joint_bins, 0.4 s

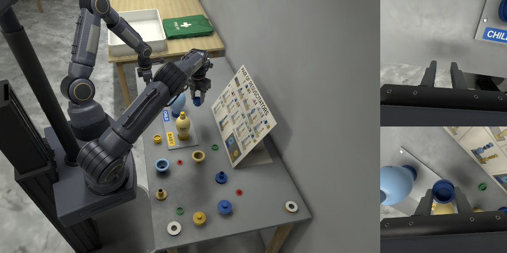R joints -25 69 14 54 -32 73 15, 556 95 902, 0 0 -100, 50 -87 0, 40. L joints 16 31 -13 108 -20 34 -21, 402 380 832, 0 0 -100, -18 -98 0, 27. Torso joints 507. Base. Camera 94 -796 1749, 30 63 -72, 90 -44 -1

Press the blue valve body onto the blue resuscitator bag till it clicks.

100 126 131 99 136 163 140 60 128 128 128 128 128 128 128 62 128 128 128 128
